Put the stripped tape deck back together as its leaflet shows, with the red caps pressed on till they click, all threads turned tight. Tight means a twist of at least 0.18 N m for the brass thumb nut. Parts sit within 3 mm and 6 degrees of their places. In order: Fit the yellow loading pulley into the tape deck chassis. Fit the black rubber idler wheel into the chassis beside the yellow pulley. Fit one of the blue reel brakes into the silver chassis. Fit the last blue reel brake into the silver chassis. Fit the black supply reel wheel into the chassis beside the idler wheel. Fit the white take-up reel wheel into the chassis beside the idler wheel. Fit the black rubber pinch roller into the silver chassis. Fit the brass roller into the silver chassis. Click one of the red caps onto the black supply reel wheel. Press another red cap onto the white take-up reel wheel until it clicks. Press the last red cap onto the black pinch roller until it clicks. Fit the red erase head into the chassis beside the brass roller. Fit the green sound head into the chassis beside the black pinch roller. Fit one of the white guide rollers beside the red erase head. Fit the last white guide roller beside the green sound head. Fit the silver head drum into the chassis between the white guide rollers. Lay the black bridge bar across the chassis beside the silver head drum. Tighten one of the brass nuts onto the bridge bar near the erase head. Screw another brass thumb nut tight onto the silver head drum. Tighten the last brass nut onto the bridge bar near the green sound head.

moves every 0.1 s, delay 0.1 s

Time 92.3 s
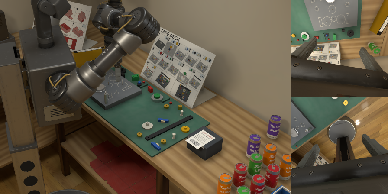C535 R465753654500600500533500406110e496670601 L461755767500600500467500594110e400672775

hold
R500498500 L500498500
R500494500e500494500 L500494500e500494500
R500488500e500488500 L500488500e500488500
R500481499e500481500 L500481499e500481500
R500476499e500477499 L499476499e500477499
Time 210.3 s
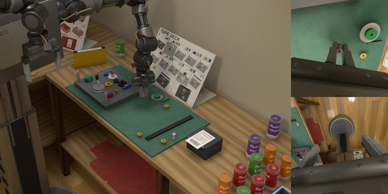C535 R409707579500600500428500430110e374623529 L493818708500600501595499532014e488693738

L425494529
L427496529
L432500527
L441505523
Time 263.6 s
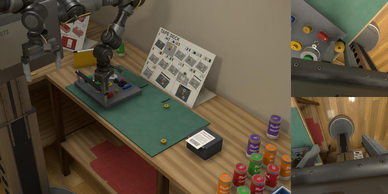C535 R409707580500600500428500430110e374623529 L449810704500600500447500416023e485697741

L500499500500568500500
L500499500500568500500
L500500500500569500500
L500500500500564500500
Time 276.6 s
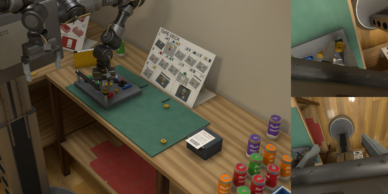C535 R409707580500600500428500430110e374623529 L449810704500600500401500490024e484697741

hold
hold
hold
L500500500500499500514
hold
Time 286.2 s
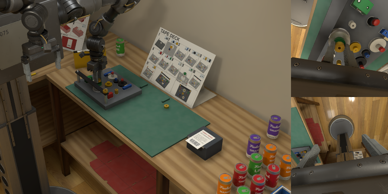C535 R409707580500600500428500430110e374623529 L437815736500600500564500577023e479699746

L500500500500567500500
L500500500500566500500
L500500500500566500500
L500500500500566500500
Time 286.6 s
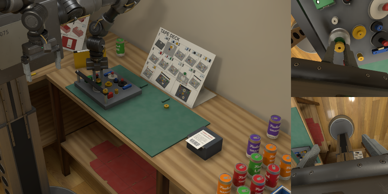C535 R409707580500600500428500430110e374623529 L437815737500600500599500512023e479699746

L500500500500566500500
L500500500500567500500
L500500500500566500500
L500500500500567500500
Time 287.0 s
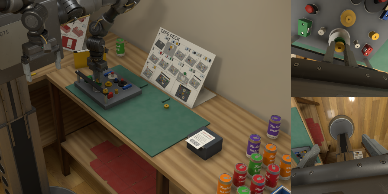C535 R409707580500600500428500430110e374623529 L437815736500600500574500432023e479699746

L500500500500566500500
L500501500500566500500
L500501500500567501500
L500501500501566501500
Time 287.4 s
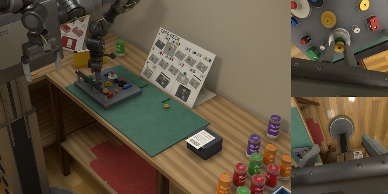C535 R409707580500600500428500430110e374623529 L437815736500600500496500400023e479699746

L500501500500567500500
L500501500500566500500
L500501500500566500500
L500501500500567500500
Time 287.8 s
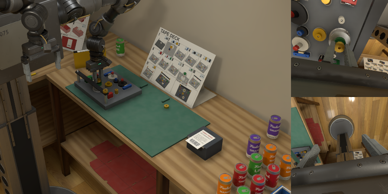C535 R409707580500600500428500430110e374623529 L437815736500600500416500447023e479699746

L500501500500563500500
L500501500500543500500
hold
hold
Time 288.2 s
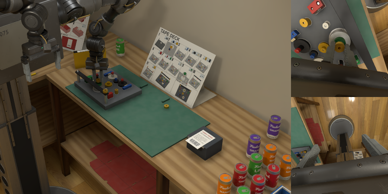C535 R409707580500600500428500430110e374623529 L437815736500600500401500513023e479699746

hold
L500501500500495500511
L500501501500486500500
L500501501500465500500
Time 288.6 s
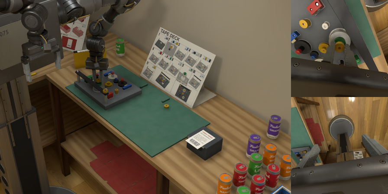C535 R409707580500600500428500430110e374623529 L437815736500600500401500513023e479699746

L500500500500446500500
L500500500500434500500
L500499500500432500500
L500500500500431500500
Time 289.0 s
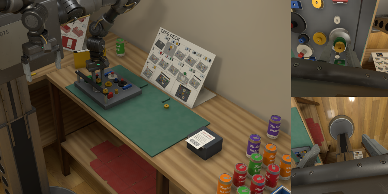C535 R409707580500600500428500430110e374623529 L437815737500600500416500446034e479699746

L500499500500431500500
L499500500501432500500
L499500500501431500500
L500500500500431499500
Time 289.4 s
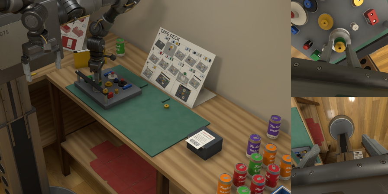C535 R409707580500600500428500430110e374623529 L437815737500600500490500401034e479699746

L500500500500431499500
L500500500500431499500
L500500499500432500500
L500499500500432500500
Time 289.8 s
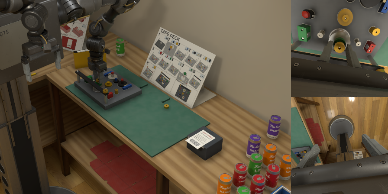C535 R409707580500600500428500430110e374623529 L437815737501600500572500430034e479699746

L500499500500431500500
L500500500500431500500
L500500499500431500500
L500500500500431500500
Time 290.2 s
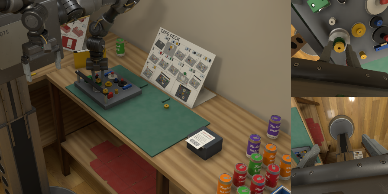C535 R409707580500600500428500430110e374623529 L437815737500600500600500500034e479699746

L499499500500431500500
L499500500500431500500
L499500500500431500500
L500500500500431500500
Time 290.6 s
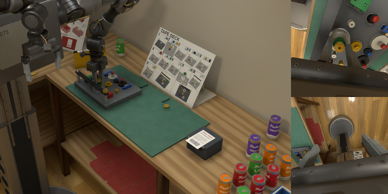C535 R409707580500600500428500430110e374623529 L437815736500600500562500579034e479698746

L500500500500432500500
L500500500500432499500
L500500500500435500500
L500499500500456500500
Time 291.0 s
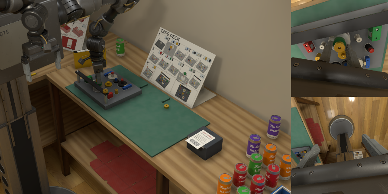C535 R409707580500600500428500430110e374623529 L437815736500600500477500597034e479698746

L500499500500480500500
hold
hold
L500500500
L500500500500501500466
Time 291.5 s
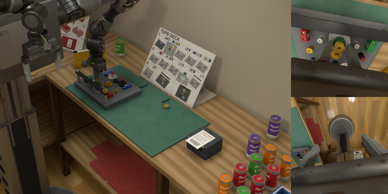C535 R409707580500600500428500430110e374623529 L437815736500600500442500581034e479698746

hold
L500500500500505500500
L500500500500512500500
L500500500500527500500
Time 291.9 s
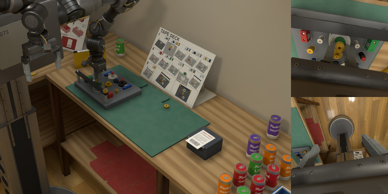C535 R409707580500600500428500430110e374623529 L437815736500600500445500584024e479698746

L500500500500545500500
L500500500500560500500
L500500500500567500500
L500500500500568500500
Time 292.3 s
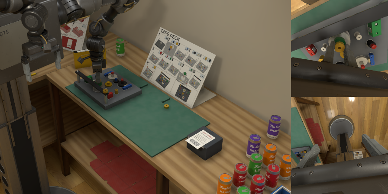C535 R409707580500600500428500430110e374623529 L437815736500600500502500600024e479698746

L500500500500569500500
L500500500500569500500
L500500500500568500500
L500500500500568500500
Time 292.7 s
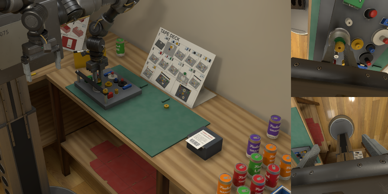C535 R409707580500600500428500430110e374623529 L437815736500600500579500561024e479698746

L500500500501568500500
L500500500501568500500
L500500500500568500500
L500500500500568501500
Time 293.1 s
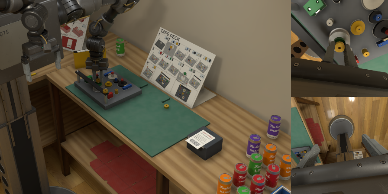C535 R409707580500600500428500430110e374623529 L437815736500600500597500478024e479699746

L500500500500569501500e503501497
L500500500500568500500
L500500500500568500500
L500500500500569500500
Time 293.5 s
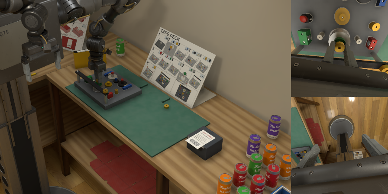C535 R409707580500600500428500430110e374623529 L437815736500600500554500416024e479699746

L500500500500568500500
L500500500500568500500
L500500500500568500500
L500500500500569500500
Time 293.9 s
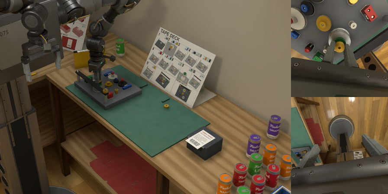C535 R409707580500600500428500430110e374623529 L437815736500600500458500409024e479699746

L500500500500568500500
L500500500500568500500
L500500500500568500500
L500500500500555500500
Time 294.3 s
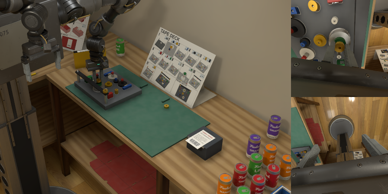C535 R409707580500600500428500430110e374623529 L437815736500600500403500476024e479699746

L500500500501531500500
hold
hold
hold
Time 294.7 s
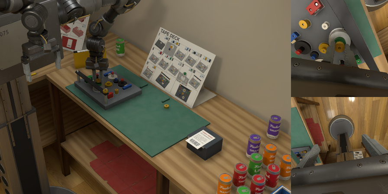C535 R409707580500600500428500430110e374623529 L437815736500600500401500514024e479699746

L500500500500494500511
L500500500500485500500
L500500500500465500500
L500500500500447500500
L500500500500435500500
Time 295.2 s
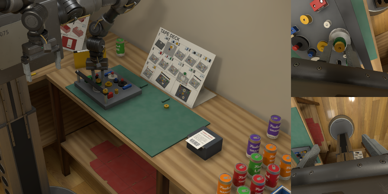C535 R409707580500600500428500430110e374623529 L437815736500600500400500495035e479699746

L500500500500432500500
L500500500500432500500
L500500500500431500500
L500500500500430500500
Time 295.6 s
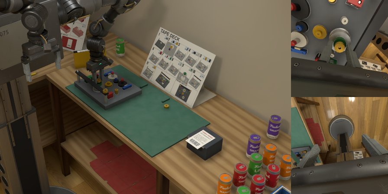C535 R409707580500600500428500430110e374623529 L437815736500600500438500421035e479699746

L499500500501431500500
L499500500501432500500
L499500500500432500500
L500500500500432499500
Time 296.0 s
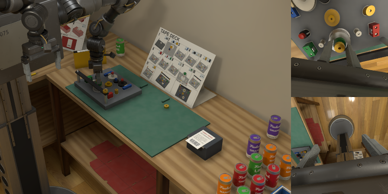C535 R409707580500600500428500430110e374623529 L437815736500600500524500403035e479699746

L500500500500431499500
L500499500501431500500
L500499500500431500500
L500499500500431500500
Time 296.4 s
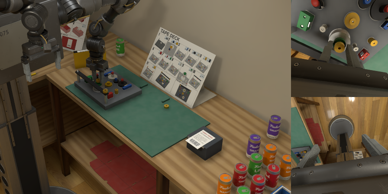C535 R409707580500600500428500430110e374623529 L437815736500600500590500457035e479699746

L500500500500432500500
L500500500500431500500
L500500500500432500500
L499500500500432500500
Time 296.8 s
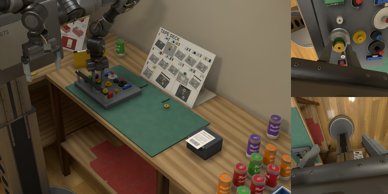C535 R409707580500600500428500430110e374623529 L437815737500600500594500534035e479699746

L500500500500432500500
L500500500500431500500
L500500500500430500500
L500500500501431500500
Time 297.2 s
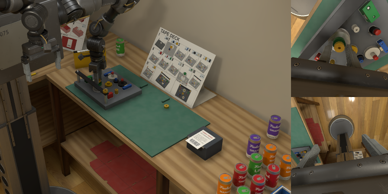C535 R409707580500600500428500430110e374623529 L437815737500600500522500598035e479699746

L500500500501436500500
L500500500500456499500
hold
hold
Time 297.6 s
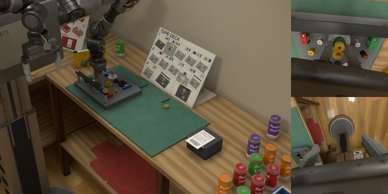C535 R409707580500600500428500430110e374623529 L437815737500600501449499586035e479698746

L500499500500500500500
hold
hold
L499500500500501500466
L499500500500503500500
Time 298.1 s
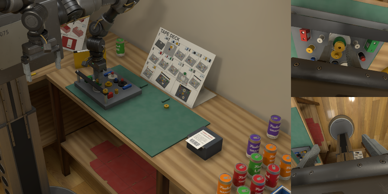C535 R409707580500600500428500430110e374623529 L437815737500600500441500581035e479699746

L499500500500509500500
L500500500500517501500
L500500500500535501500
L500500500500554500500
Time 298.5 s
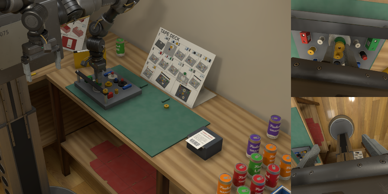C535 R409707580500600500428500430110e374623529 L437815736500600500450500587024e479699746

L500500500500566500500
L500500500500568500500
L500500500500568500500
L500500500500568500500
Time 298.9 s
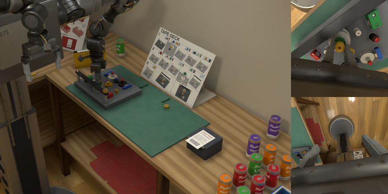C535 R409707580500600500428500430110e374623529 L437815736500600500513500599023e479699746

L500500500500568500500
L500500500500568500500
L500500500500568500500
L500500501500569500500
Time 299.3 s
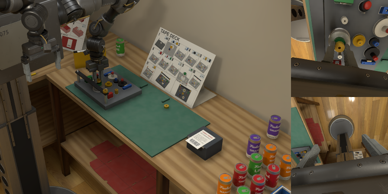C535 R409707580500600500428500430110e374623529 L437815736500600500585500553023e479699746

L500500501500569500500
L500500501500568501500
L500500501500568501500
L500500500500569500500
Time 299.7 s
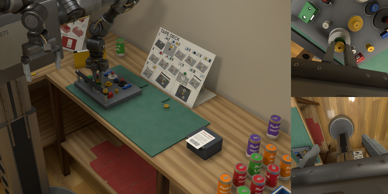C535 R409707579500600500428500430110e374623529 L437815736500600500590500457023e479699746

L500500500500568500500
L500500500500568500500
L500500500500568500500
L500500500500568500500
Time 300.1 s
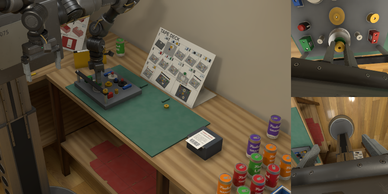C535 R409707580500600500428500430110e374623529 L437815736500600500534500406023e479699746

L500500500500568500500
L500500500500568500500e503501498
L500500500500568500500
L500500500500569500500
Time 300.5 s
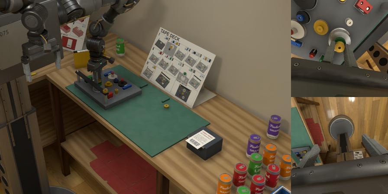C535 R409707580500600500428500430110e374623529 L437815736500600500439500421023e479699746

L500500500500568501500
L500500500500564501500
L500500500500544500500
hold
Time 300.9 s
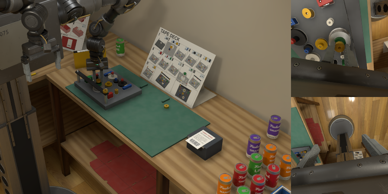C535 R409707580500600500428500430110e374623529 L437815736500600500400500496023e479699746

hold
L500500500500500500500
hold
L500500500500497500511
L500500500500491500500
